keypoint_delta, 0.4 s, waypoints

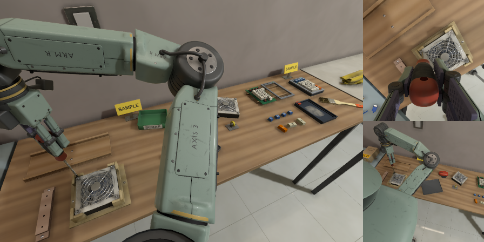R -323 330 261, 0 100 0, 98 0 -20, 31. Base. Head -20 44. Camera 539, 0 69 72, 100 0 0

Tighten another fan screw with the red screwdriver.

R496500502519500461480501538 B500500500
